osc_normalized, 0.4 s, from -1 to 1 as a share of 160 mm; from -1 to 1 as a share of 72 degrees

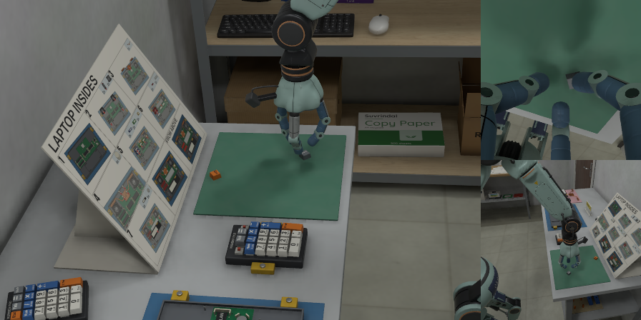R 448 -33 55, 0 2 -100, -16 -99 -2, 26, tips 0 -21 147, 18 10 147, -18 10 146. Base. Camera 338 1250 960, 14 -80 -59, -99 -12 -8

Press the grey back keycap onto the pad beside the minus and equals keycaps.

[-0.026, -0.076, -0.120, -0.008, 0.002, -0.033, 0.64, 0.000, 0.000, 0.000, 0.000, 0.000, 0.000, 0.000, 0.000, 0.000, 0.000, 0.000, 0.000]
